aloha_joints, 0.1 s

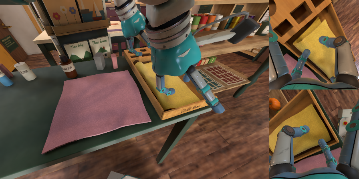R joints 95 14 -96 101 80 -93 -25, 366 -44 86, 25 -39 -89, -61 65 -45, 31, tips 0 -22 123, 92 0 112, 0 22 123, -94 0 110. L joints 63 35 -58 86 -111 65 10, 551 71 89, 26 -39 -88, 61 -65 46, 30, tips 0 22 123, 96 0 109, 0 -21 123, -96 0 108. Torso joints 451. Base. Head 13 43. Camera 157 19 248, 71 16 -69, 23 -97 0
[1.091, 0.604, -1.017, 1.497, -1.946, 1.140, 0.174, 0.24, 0.000, 0.022, 0.123, 0.096, 0.000, 0.109, 0.000, -0.021, 0.123, -0.096, 0.000, 0.108, 1.653, 0.241, -1.669, 1.757, 1.397, -1.626, -0.438, 0.24, 0.000, -0.022, 0.123, 0.092, 0.000, 0.112, 0.000, 0.022, 0.123, -0.094, 0.000, 0.110, 0.451, 0.000, 0.000, 0.000, 0.228, 0.759]

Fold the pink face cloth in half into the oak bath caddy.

[1.100, 0.671, -1.009, 1.612, -1.967, 1.226, 0.334, 0.24, 0.000, 0.022, 0.123, 0.096, 0.000, 0.109, 0.000, -0.022, 0.124, -0.097, 0.000, 0.108, 1.676, 0.293, -1.633, 1.836, 1.388, -1.601, -0.511, 0.25, 0.000, -0.023, 0.123, 0.096, 0.000, 0.108, 0.000, 0.022, 0.124, -0.097, 0.000, 0.108, 0.451, 0.000, 0.000, 0.000, 0.228, 0.759]
